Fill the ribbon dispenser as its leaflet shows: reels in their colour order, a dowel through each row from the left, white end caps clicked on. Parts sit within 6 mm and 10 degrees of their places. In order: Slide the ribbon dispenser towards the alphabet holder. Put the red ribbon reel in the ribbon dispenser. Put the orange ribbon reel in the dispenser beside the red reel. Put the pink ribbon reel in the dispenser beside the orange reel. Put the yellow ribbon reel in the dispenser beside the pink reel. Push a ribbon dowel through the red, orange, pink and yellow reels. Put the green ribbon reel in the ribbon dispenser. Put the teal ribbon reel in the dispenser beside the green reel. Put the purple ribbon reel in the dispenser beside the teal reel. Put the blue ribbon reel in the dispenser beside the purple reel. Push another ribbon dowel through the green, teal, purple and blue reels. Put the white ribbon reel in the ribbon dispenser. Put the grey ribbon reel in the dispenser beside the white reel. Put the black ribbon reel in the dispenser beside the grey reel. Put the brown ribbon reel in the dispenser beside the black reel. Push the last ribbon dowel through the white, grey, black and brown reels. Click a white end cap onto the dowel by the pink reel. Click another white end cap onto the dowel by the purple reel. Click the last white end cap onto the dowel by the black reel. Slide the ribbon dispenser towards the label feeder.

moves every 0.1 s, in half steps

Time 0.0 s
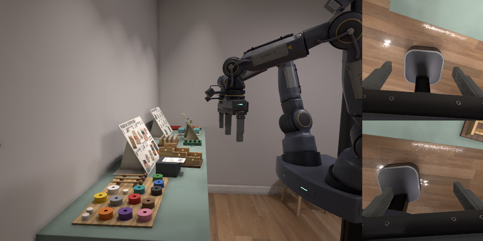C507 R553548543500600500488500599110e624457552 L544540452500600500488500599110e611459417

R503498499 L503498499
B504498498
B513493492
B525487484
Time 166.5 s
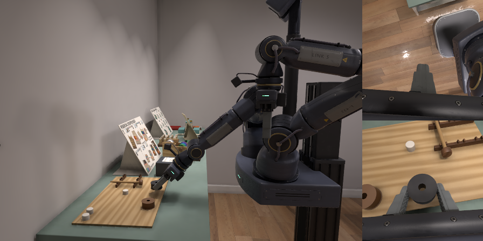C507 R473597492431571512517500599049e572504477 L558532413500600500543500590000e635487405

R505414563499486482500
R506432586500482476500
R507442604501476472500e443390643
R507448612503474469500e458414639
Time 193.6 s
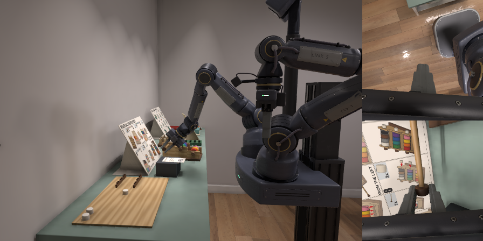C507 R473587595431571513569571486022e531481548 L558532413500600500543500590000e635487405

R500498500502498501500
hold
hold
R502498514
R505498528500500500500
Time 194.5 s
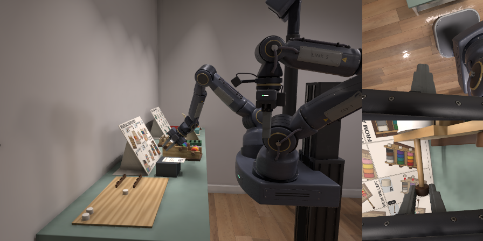C507 R474587606430571513569571486022e531481557 L558532413500600500543500590000e635487405

R511500553
R510500551
R507498543
R507498534
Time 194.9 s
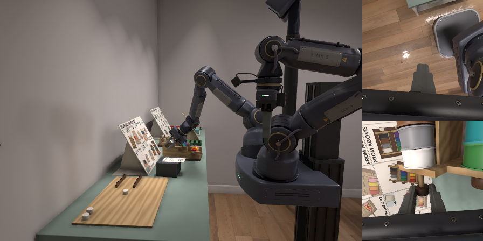C507 R476587616430571513569571486022e531483565 L558532413500600500543500590000e635487405

R505498518
hold
hold
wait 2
R501500498
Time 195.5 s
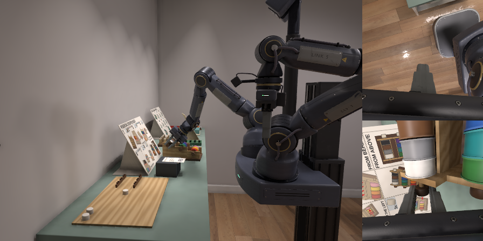C507 R477587619430571513569571486022e531483566 L558532413500600500543500590000e635487405

hold
hold
hold
R502498501500496500500
R504498502502490501500
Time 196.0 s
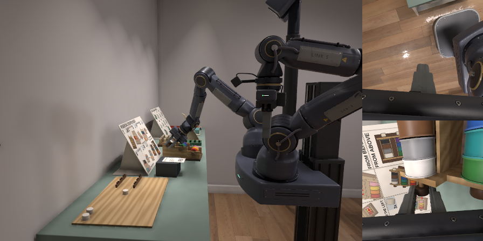C507 R477587618430571511570571488022e531483566 L558532413500600500543500590000e635487405

R504498502499490502500
R501498503495500502500
R501498503493506501500
R501498503491510500500
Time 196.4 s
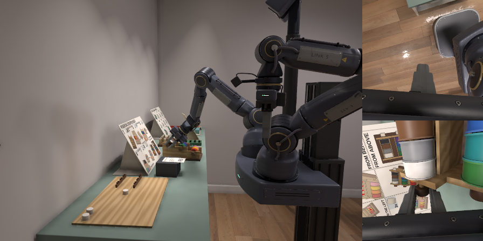C507 R477587619429570509569571485022e531483568 L558532413500600500543500590000e635487405

R503498503496508500500
R505498504504502500500
R505500504514498498500
R502500505517498497500
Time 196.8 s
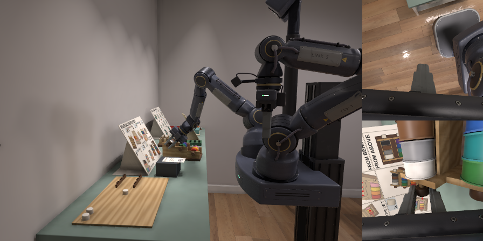C507 R477587619430570512569571487022e531483567 L558532413500600500543500590000e635487405

R502498505512500499500
R502498505502506501500
R504498502493508501500
R502498501490510502500
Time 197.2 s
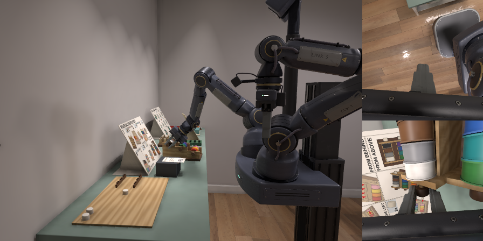C507 R477587620431570516569571485022e531483565 L558532413500600500543500590000e635487405

R502500501493506501500
R504500502497494501500
R504500502500490500500
hold
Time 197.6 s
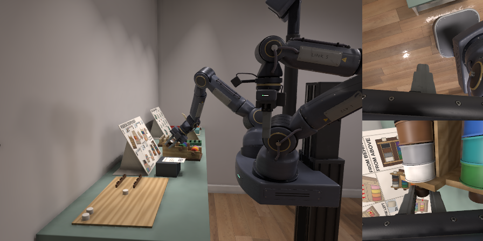C507 R477588620430571513569571486022e531483568 L558532413500600500543500590000e635487405

R502498501
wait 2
R503496508
R503496512500498500514
R504496511
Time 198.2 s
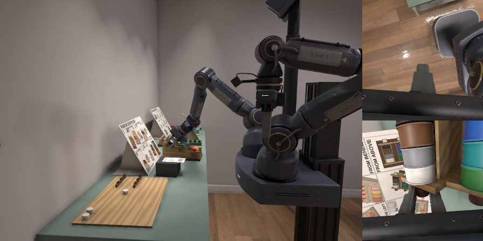C507 R477587621430571513569571486022e531483569 L558532413500600500543500590000e635487405

hold
hold
hold
hold
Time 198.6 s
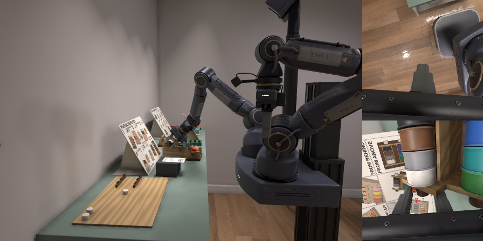C507 R478587622430571512569571486036e531483569 L558532413500600500543500590000e635487405

hold
hold
R501494483
R504486462501498498500
R511476437503492493500
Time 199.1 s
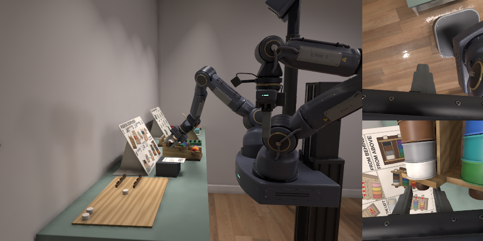C507 R478586618431571512570570487036e533481567 L558532414500600500543500590000e635487405

R521468418507484484500
R530462402510476474500e563436442
R538456390514468464500e567440423
R541454387519464462500e559456391
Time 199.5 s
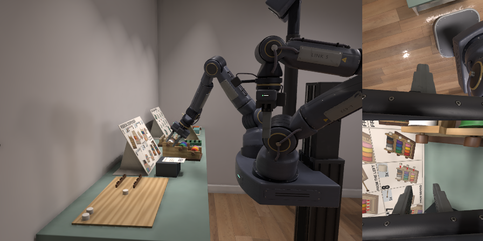C507 R483578597443582506582557505036e544469553 L558532413500600500543500590000e635487405

R542456390521466463500e551482361
R542456390525468463500e550506338
R541454393528470466500e556524334
R541454393529470469500e568538342
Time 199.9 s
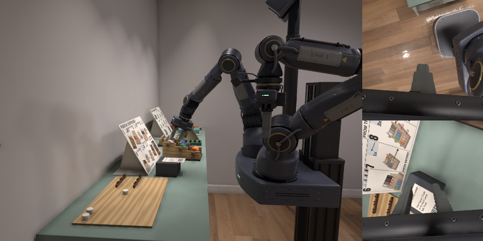C507 R492568573464593511589530535036e556468520 L558532413500600500543500590000e635486405

R541458398528474471500e573546364
R537462411526478476500e572546392
R530468423523480482500
R522478446516486488500
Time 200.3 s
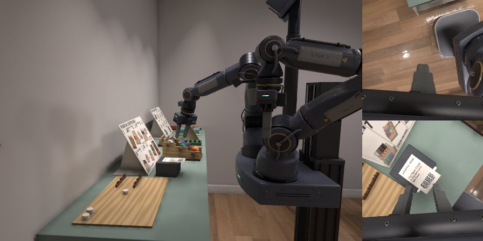C507 R499560553478594524584506554036e572477496 L558532413500600500543500590000e635487405

R514486469510492491500
R506494487
R502498496503500499500
R502500501
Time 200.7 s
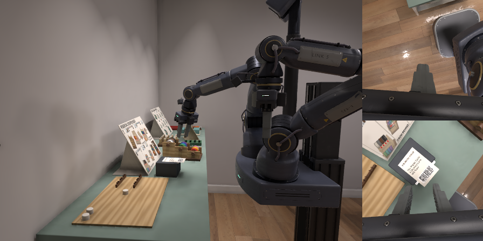C507 R501558548480594528582500557036e576480492 L558532413500600500543500590000e635487405

hold
hold
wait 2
R498500504
hold
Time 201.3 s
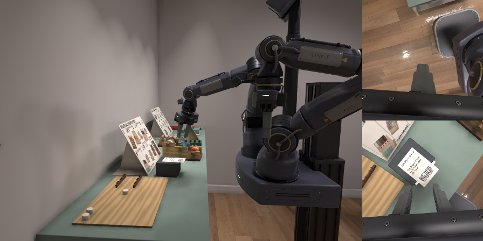C507 R501558548480594529582500557036e576480492 L558532413500600500543500590000e635487405

hold
hold
B502504500
B506514501
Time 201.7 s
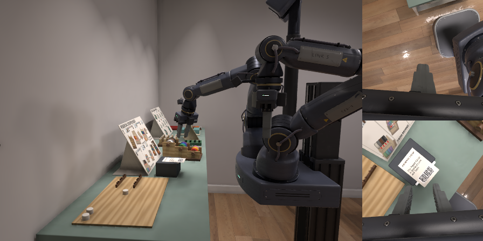C507 R500558548480594528582500557036e575480492 L558532413500600500543500590000e634487404

R500500500 B511528502
B515541502
B518548502
B519550503
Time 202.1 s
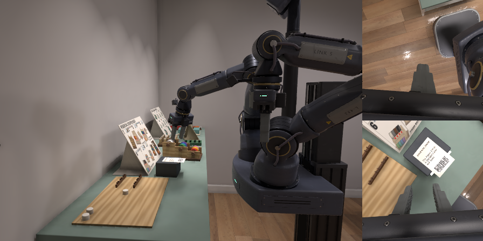C507 R493558532480594528582500557036e568480476 L551532397500600500543500590000e627487389

B518546503
B514537502
B509525501
hold
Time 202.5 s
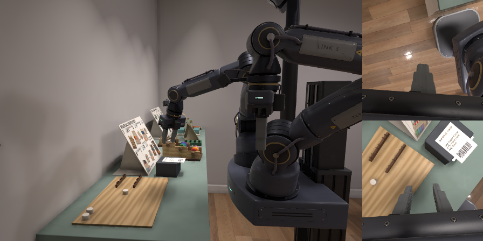C507 R484558515480594529582500558036e560480460 L543532380500600500542499591000e620487374

hold
hold
hold
hold
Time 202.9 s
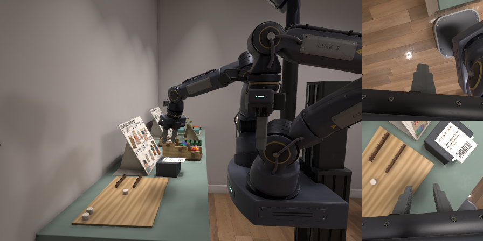C507 R485558516480594528582500558036e560480460 L544532381500600500542500591000e620487373

hold
hold
hold
hold
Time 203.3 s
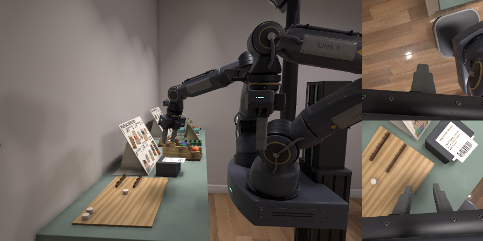C507 R484558515480594528582500558036e560480460 L544532381500600500542500591000e620487373

R500500500500498500497
R492504492502492501500
R483508484503482503500
R470514469505468504500
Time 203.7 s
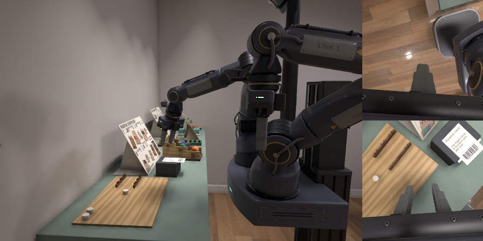C507 R482559512476593528575500566033e560480460 L544532381500600500542500591000e620487373

R457522455504454506500
R449526447505446509500
R445526443505442509500
R442526439504440511500e473480532
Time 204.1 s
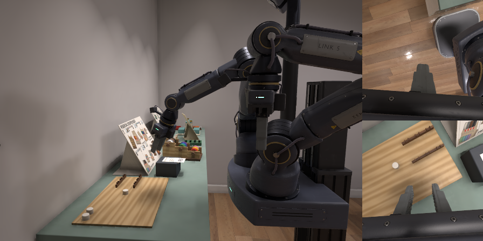C507 R470565500461590519543500590033e558476464 L544532381500600500542500591000e620487373

R440528438503440512500
R442528439501438512500
R444528440501438512500
R442528439499438513500
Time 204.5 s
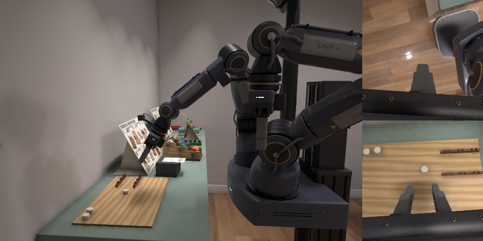C507 R457572487450586500498499600033e547471476 L544532381500600500542500591000e620487373

R444528438497440512500
R444526440497440512500
R444524440495440511500
R442524437493438510500
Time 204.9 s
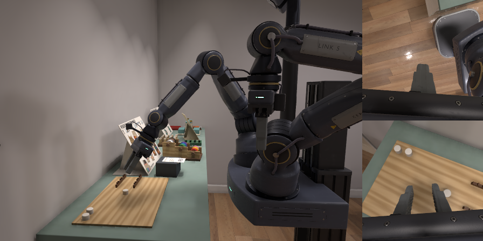C507 R444578473449582474455500589033e529472498 L544532381500600500542500591000e620487373

R442524439493438510500
R445526443491438509500
R445526441490440509500e423584555
R444528440488438508500e427598531
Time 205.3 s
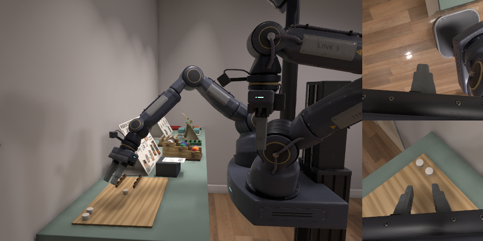C507 R431584459461577449420500560033e511487514 L544532381500600500542500591000e620487373

R447528442489440506500e432610509
R451526448489444504500
R459522455489452504500
R470516469492466503500
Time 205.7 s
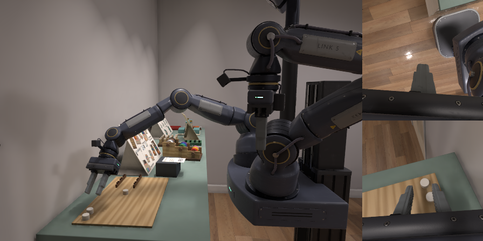C507 R421590449483572432403500525033e498511513 L544532381500600500542500591000e620487373

R483510479495478502500
R493504490497488501500
hold
hold
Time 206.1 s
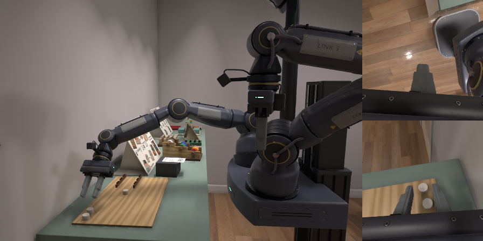C507 R419591447488571430402500517033e496521510 L544532381500600500542500591000e621487373

hold
hold
hold
R504498500
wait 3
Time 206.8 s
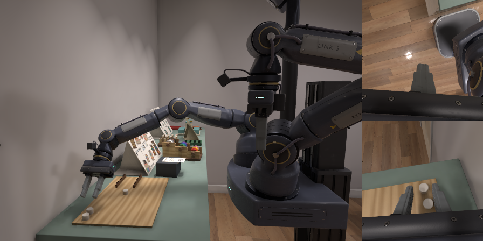C507 R419591446488571430402500518033e496521510 L544532381500600500542500591000e620487373

R500512496
R500528489
R500538485
R498540484
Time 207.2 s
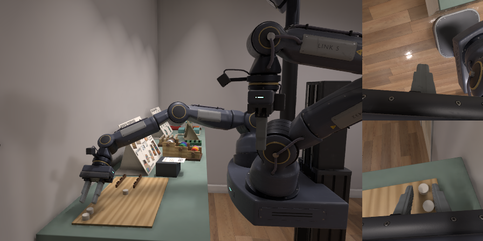C507 R419596444488571430402500518033e496526508 L544532381500600500542500591000e620487373

R498540486500502500500
R499532488
R500526491
R501520492
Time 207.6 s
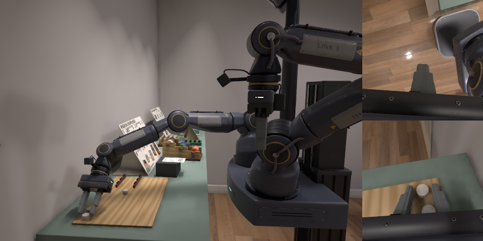C507 R418604441487571431402500518033e495535505 L544532381500600500542500591000e620487373

R502512496
hold
hold
R502498501500500500467
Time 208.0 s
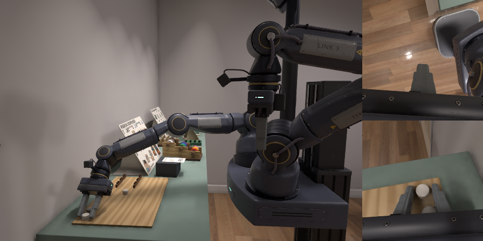C507 R418606440487571431402500518033e496537504 L544532381500600500542500591000e620487373

hold
hold
R501498503
hold
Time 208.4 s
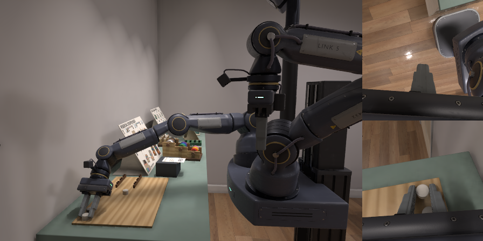C507 R418606440487571431402500518023e496537504 L544532381500600500542500591000e620487373

hold
hold
hold
R502478501
R504454502
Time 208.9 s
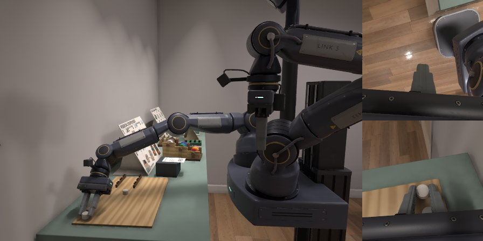C507 R418603440487571431402500518023e496536504 L544532381500600500542500591000e620487373

R512426512504504502500
R524414526507512499500
R540420544511522494500
R552448556515528491500
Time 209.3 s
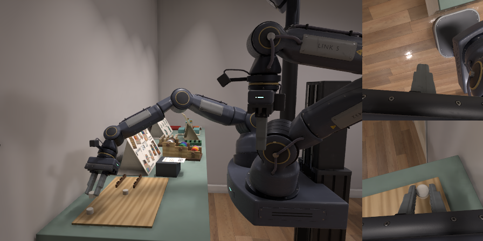C507 R424587447481575437405501530023e499511510 L544532381500600500542500591000e621487373

R560458568517534490500e555374509
R573460583522542486500
R582460591523548482500
R586460597522552479500
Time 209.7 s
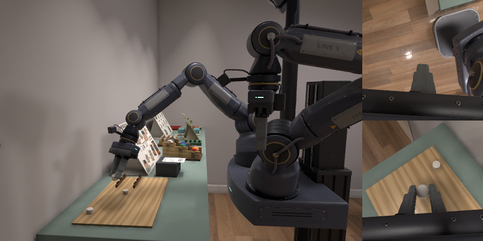C507 R440578465472586458420503560023e514483510 L544532381500600500542500591000e620487373

R587462600519554476500
R587462600518554475500
R587462600517554472500e580446472
R589460601511554470500e574456480
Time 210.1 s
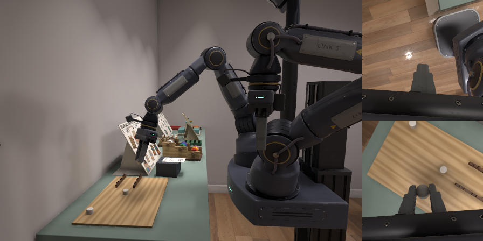C507 R459569486476595479452507588023e533467506 L544532381500600500542500591000e620487373

R586462597509552469500
R585462599507554470500
R579464592504552471500
R568468578501544474500
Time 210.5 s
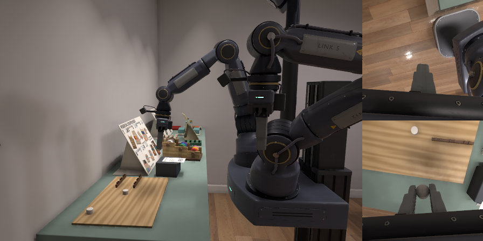C507 R477561506490599488492511599023e546460507 L544532381500600500542500591000e620487373

R555474564499534478500
R539484546498524484500
R525490528500516491500
R511494514
